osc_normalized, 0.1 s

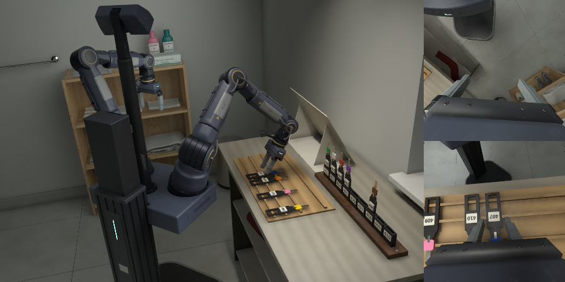R 389 -320 47, -35 36 -87, 71 70 0, 45. L 357 266 272, 0 0 -100, 0 100 0, 110. Base. Camera -1050 -1055 955, 74 52 -43, 54 -84 -8

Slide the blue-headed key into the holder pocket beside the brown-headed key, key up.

[0.001, -0.007, -0.004, 0.000, 0.000, 0.000, 0.18, 0.000, 0.000, 0.000, 0.000, 0.000, 0.000, -1.00, 0.000, 0.000, 0.000]
